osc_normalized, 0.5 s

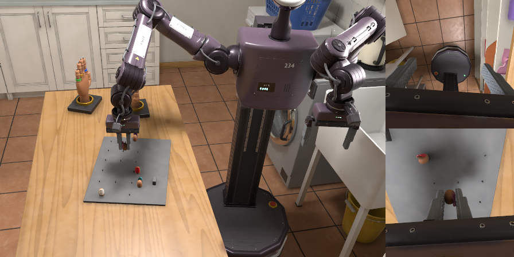R 326 -548 968, 0 1 -100, 4 -100 -1, 18. L 538 61 1184, 0 0 -100, 0 -100 0, 110. Base. Camera 1379 -353 1829, -81 3 -59, 0 100 6

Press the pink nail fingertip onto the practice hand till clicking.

[-0.380, -0.541, 0.353, 0.011, -0.006, -0.072, 1.00, 0.000, -0.003, 0.000, 0.000, 0.000, 0.000, -1.00, 0.000, 0.000, 0.000]
